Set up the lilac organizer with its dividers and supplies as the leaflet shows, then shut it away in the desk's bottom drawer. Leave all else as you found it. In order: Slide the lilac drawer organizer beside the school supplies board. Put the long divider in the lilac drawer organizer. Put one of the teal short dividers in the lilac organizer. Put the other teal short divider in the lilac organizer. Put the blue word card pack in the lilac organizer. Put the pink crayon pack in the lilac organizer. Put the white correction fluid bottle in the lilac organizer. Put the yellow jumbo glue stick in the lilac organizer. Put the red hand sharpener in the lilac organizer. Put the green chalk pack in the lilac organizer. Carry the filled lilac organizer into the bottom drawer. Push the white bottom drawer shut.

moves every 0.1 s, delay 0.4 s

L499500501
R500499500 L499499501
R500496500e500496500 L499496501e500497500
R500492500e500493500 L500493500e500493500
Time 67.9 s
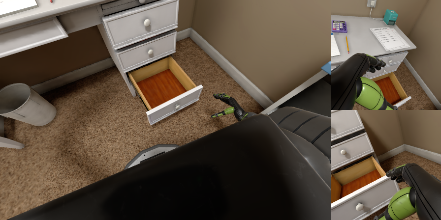C563 R559653333419553526522486597096t515488623i521606624m504606625r487607622l472604602e584612227 L438507323576562518532488406096t515512623i521394624m504394625r487393622l472396602e378536259 E478563

R499489501e500490500 L500490500e500490500
R499487501e500487500 L499487501e500487500
R500483500e500483500 L499483501e500483500
R500480500e500480500 L500480501e500480500
R500477500e501478500 L500478501e500478500
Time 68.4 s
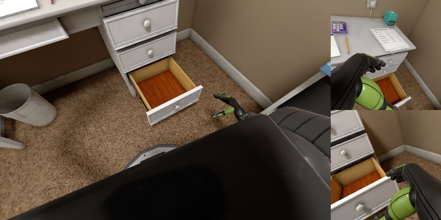C563 R560653333419553526522486597096t515488623i521606624m504606625r487607622l472604602e584612227 L438507323576563518532489406096t515512623i521394624m504394625r487393622l472396602e378536259 E478563

R500475500e502477499 L499475501e501476501
R500475501e502478499 L499475501e501476501
R499478501e500480500 L500478500e500479500
R499479500e500480500 L499479500e500480500
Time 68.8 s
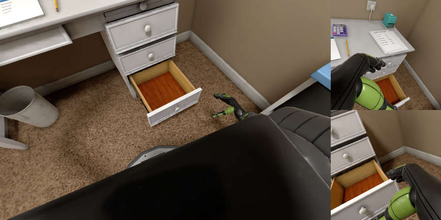C563 R560653333419553526522486597096t515488623i521606624m504606625r487607622l472604602e584612227 L438507323576563518532489406096t515512623i521394624m504394625r487393622l472396602e378536259 E478563

R500479500e500479500 L499479501e500480500
R500479501e500479500 L499479501e500479500
R500478501e500479500 L500479501e500479500
R499479500e499480500 L499480501e500480500
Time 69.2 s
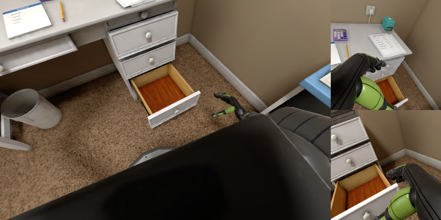C563 R559651333419553526522486597096t515488623i521606624m504606625r487607622l472604602e585611226 L438506323576563518531489406096t515512623i521394624m504394625r487393622l472396602e378535259 E478563

R500480500e500480500 L499480500e500480500
R500480500e500480500 L499480500e500481500
R500480500e499480500 L499480501e500480500
R499479500e499480500 L500479501e500479500
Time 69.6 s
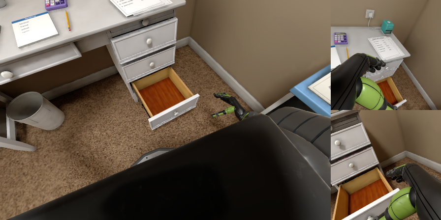C563 R559651333419553526522486597096t515488623i521606624m504606625r487607622l472604602e585611226 L438506323576563518532489406096t515512623i521394624m504394625r487393622l472396602e379535259 E478563

R499479501e500480500 L499480501e500479499
R500480501e500480500 L499480500e500480500
R500480500e500480500 L499480500e500481500
R500480500e500480500 L500480500e500480500
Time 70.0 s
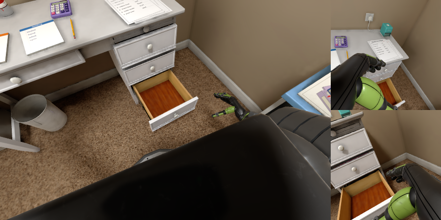C563 R560652333419553526522486597096t515488623i521606624m504606625r487607622l472604602e585611226 L438506323576563518532489406096t515512623i521394624m504394625r487393622l472396602e378535259 E478563

R500480500e500480500 L500481501e500480500
R500478500e500479500 L500478501e500479500
R499479500e500479500 L499479500e500479500
R499478500e500479500 L499478500e500479500
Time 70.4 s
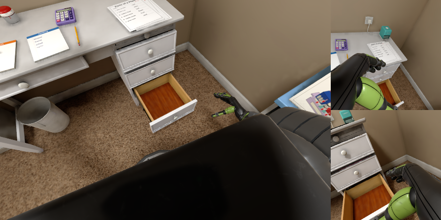C563 R560652333419553526522486597096t515488623i521606624m504606625r487607622l472604602e585611226 L438506323576563518532489406096t515512623i521394624m504394625r487393622l472396602e378535259 E478563

R500479501e500480500 L499479500e500480500
R500480501e500481500 L500480500e500480500
R500481500e500481500 L500481501e500481500
R500479500e500480500 L499479501e500480500
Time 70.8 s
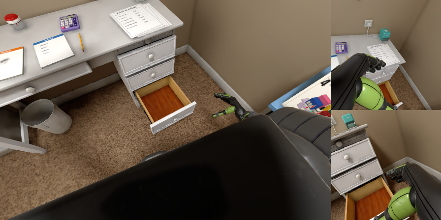C563 R560651333419553526522486597096t515488623i521606624m504606625r487607622l472604602e585610226 L438506323576563518532489406096t515512623i521394624m504394625r487393622l472396602e378534259 E478563

R500479500e499480500 L499480500e500481500
R499479500e499480500 L500480500e500480500
R499480500e500480500 L500480500e500480500
R500479500e500480500 L499479500e500480500
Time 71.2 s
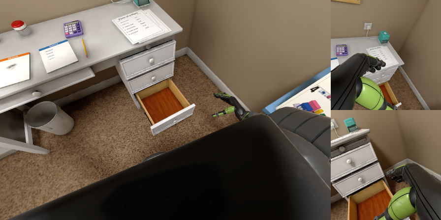C563 R560651333419553526522486597096t515488623i521606624m504606625r487607622l472604602e585610226 L438506323576563518532488406096t515512623i521394624m504394625r487393622l472396602e379534259 E478563

R500480500e500480500 L499480500e500480500
R500479500e500480500 L499479500e500480500
R500479500e500480500 L500479500e500480500
R500479500e500480500 L500479500e500480500
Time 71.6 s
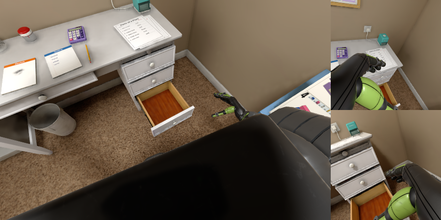C563 R559651333419553526522486597096t515488623i521606624m504606625r487607622l472604602e585610226 L438506323576563518532488406096t515512623i521394624m504394625r487393622l472396602e379534259 E478563

R499480500e500480500 L500480500e500480500
R499480500e500480500 L499480500e499480499
R500479500e500480500 L499480500e499480499
R500480500e499481500 L500481499e499481500
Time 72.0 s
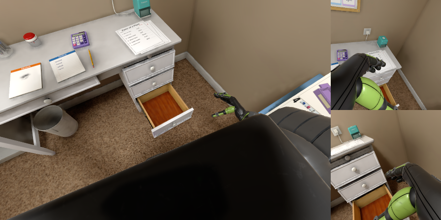C563 R560651333419553526522486597096t515488623i521606624m504606625r487607622l472604602e585610226 L438506323576563518532488406096t515512623i521394624m504394625r487393622l472396602e379534259 E478563

R500483500e498482501 L500483499e499483500
R500487500e497484502 L500486500e498486499
R500490500e498488501 L500490500e499490499
R499493499e500493500 L500494499e500494500
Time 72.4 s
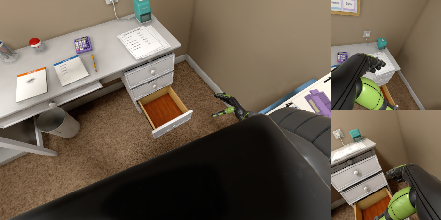C563 R560652333419553526522486597096t515488623i521606624m504606625r487607622l472604602e585611226 L438506323576563518532488406096t515512623i521394624m504394625r487393622l472396602e378535259 E478563

Re500497499 L499497499e500497500
R500498499
L500498499
hold
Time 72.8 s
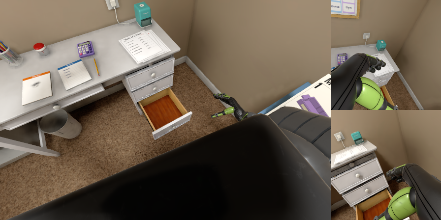C563 R560654333419553526522486597096t515488623i521606624m504606625r487607622l472604602e584612226 L438508323576562518532489406096t515512623i521394624m504394625r487393622l472396602e378537258 E478563

hold
hold
R500496501
R500490504500499500500
R500480508500497500500e511497507
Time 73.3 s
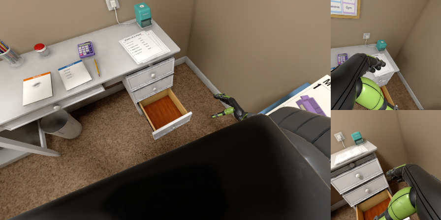C563 R559654333419553526522486597096t515488623i521606624m504606625r487607622l472604602e584612226 L438508323576563518532488406096t515512623i521394624m504394625r487393622l472396602e378537258 E478563

R500470512500495500500e516496511
R498462515499494500500e521493515
R494454516498493500500e526489519
R490449516497492499500e528486523
R486445514497491498500e529483526
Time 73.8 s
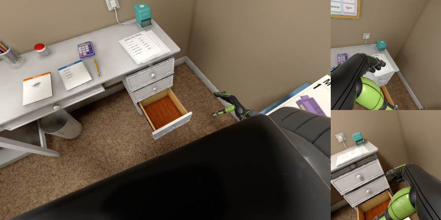C563 R560649335419553524520486597096t515488623i521606624m504606625r487607622l472604602e587611228 L438508323576562518532488406096t515512623i521394624m504394625r487393622l472396602e378537258 E478563

R482444511496492496500e529480528
R477445507495493495500e529478530
R474447503496494495500
R472452499496496494500
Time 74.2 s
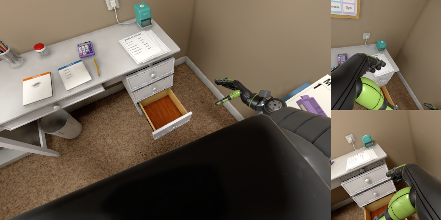C563 R557631341417554514510489599096t515488623i521606624m504606625r487607622l472604602e597606236 L438507323576563518532488406096t515512623i521394624m504394625r487393622l472396602e378536258 E478563

R472457495496498494500
R473462493497499494500e517474528
R474468491498499495500e514474527
R477475490499500496500e510477523
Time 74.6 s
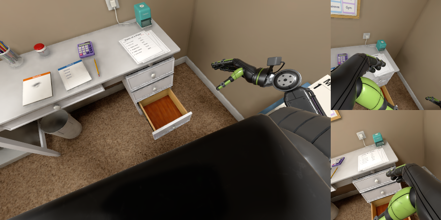C563 R548608344420561502498495600096t515488623i521606624m504606625r487607622l472604602e610597249 L438508323576563518532488406096t515512623i521394624m504394625r487393622l472396602e378536258 E478563

R482480491500500497500e507482518
R486485492500500498500e505486514
R491491494500500499500e503491508
R496495497
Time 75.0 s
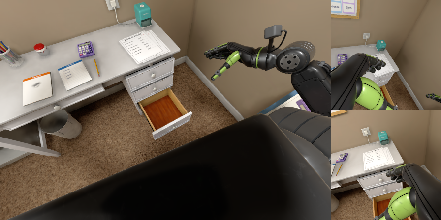C563 R537592342427568497496500600096t515488623i521606624m504606625r487607622l472604602e617586261 L438508323576563518532488406096t515512623i521394624m504394625r487393622l472396602e378537258 E478563

hold
hold
hold
hold
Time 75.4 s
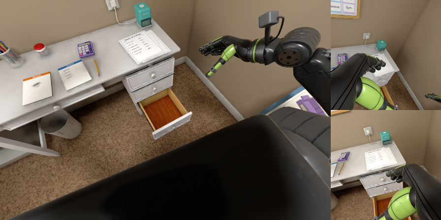C563 R531585339429570497496500600096t515488623i521606624m504606625r487607622l472604602e620579268 L438508323576563518532488406096t515512623i521394624m504394625r487393622l472396602e378536258 E478563

R499499498
R499498497
hold
hold
hold
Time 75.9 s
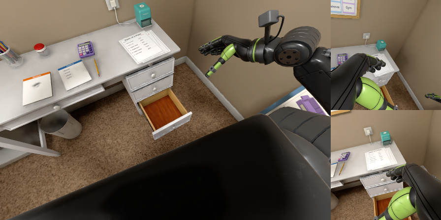C563 R531585339429570497496500600096t515488623i521606624m504606625r487607622l472604602e620579268 L438508323576563518532488406096t515512623i521394624m504394625r487393622l472396602e378536258 E478563

E493497
E472487
E440472
E407456
E379443
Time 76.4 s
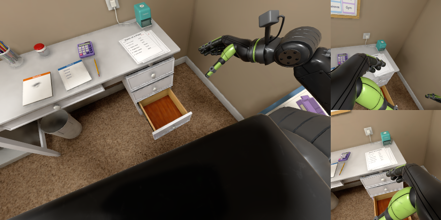C563 R531585339429570497496500600096t515488623i521606624m504606625r487607622l472604602e620579268 L438508323576563518532488406096t515512623i521394624m504394625r487393622l472396602e378536258 E478563

E363435
E359433
E368437
E389448
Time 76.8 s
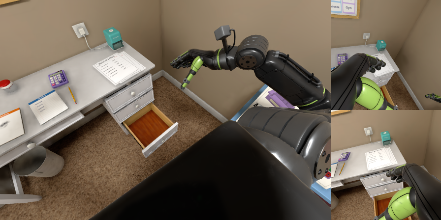C555 R502587342432570478469500595096t515488623i521606624m504606625r487607622l472604602e606581298 L416510302568563538556488418096t515512623i521394624m504394625r487393622l472396602e376539223 E462556

E421463
hold
hold
hold
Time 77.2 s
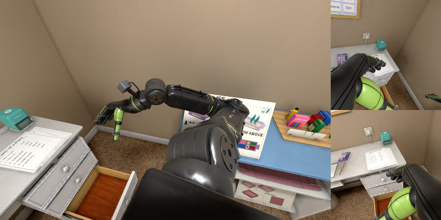C539 R440593323456570444421500562096t515488623i521606624m504606625r487607622l472604602e551587345 L391515242536563569592488463096t515512623i521394624m504394625r487393622l472396602e402544154 E428539

hold
hold
hold
hold
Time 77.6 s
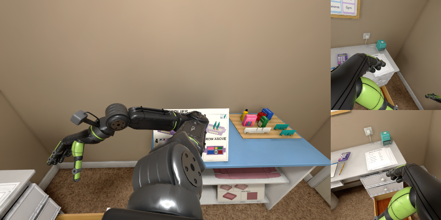C534 R422595308469570436410500544096t515488623i521606624m504606625r487607622l472604602e526589353 L391517219521563575598488483096t515512623i521394624m504394625r487393622l472396602e419546135 E416534

hold
R501500500501501500500
R500504500500502499500
R499508500499503498500e499504499
R499512501500503497500e497509497
R499516502500504496500e497512496
R498519502499506495500e496513496
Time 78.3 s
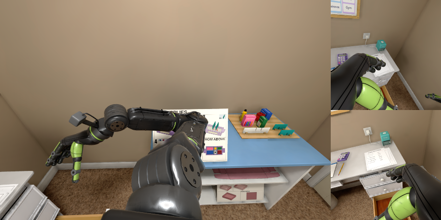C534 R421595308469571437410500544096t515488623i521606624m504606625r487607622l472604602e526589353 L391517219520563575598488483096t515512623i521394624m504394625r487393622l472396602e420546135 E416534

R497523500499507495500e495514495
R496525498499507495500e494516494
R496527497500507495500e493517493
R496529495500507494500e491519492
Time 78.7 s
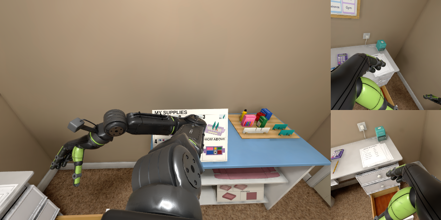C534 R420601309469572438413505549096t515488623i521606624m504606625r487607622l472604602e525592352 L391517219520563575598488483096t515512623i521394624m504394625r487393622l472396602e420546135 E416534

R495529491500507494500e489520491
R494529488500508495500e487521490
R494528484500508496500e486521489
R494526481501507496500
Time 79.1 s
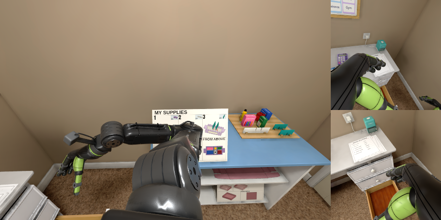C534 R418613309468573440420513558096t515488623i521606624m504606625r487607622l472604602e522599349 L391517219520563575598488483096t515512623i521394624m504394625r487393622l472396602e420546135 E416534

R493523479501506497500e481519489
R492520476502505498500e480518489
R492517474502505499500e478517488
R492512472502505501500e477516487
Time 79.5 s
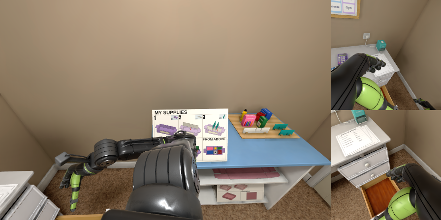C534 R415626303467575443428519567096t515488623i521606624m504606625r487607622l472604602e517608345 L391517219520563575598488483096t515512623i521394624m504394625r487393622l472396602e420546135 E416534

R492509471503504503500e477515488
R492505470503503504500e477512488
R493501471502502504500e477510488
R494498472502502505500e478509489
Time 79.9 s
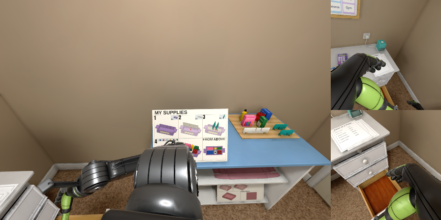C534 R411635292464577447434519573096t515488623i521606624m504606625r487607622l472604602e508616339 L391517219520563575598488483096t515512623i521394624m504394625r487393622l472396602e420546135 E416534

R495497474502502506500e479508490
R496495477502501506500e481505491
R498494479502501506500e483504492
R499494481501501506500e485503493
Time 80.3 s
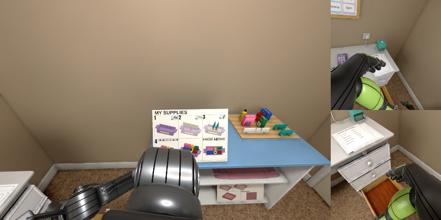C534 R407637280458577452436512576096t515488623i521606624m504606625r487607622l472604602e498621334 L391517219520563575598488483096t515512623i521394624m504394625r487393622l472396602e420546135 E416534

R499494484501500505500e487502494
R499494488500500504500e490501496
R500495491500500503500e493501497
R501497494e495500498
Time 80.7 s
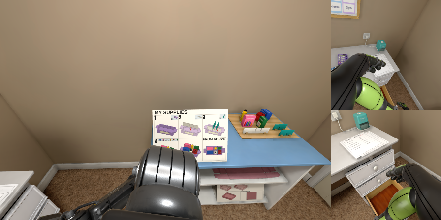C534 R405634270449574455437504578096t515488623i521606624m504606625r487607622l472604602e490624330 L391517219520562575598488483096t515512623i521394624m504394625r487393622l472396602e420546135 E416534

R501498498500500501500e498500500
hold
hold
hold
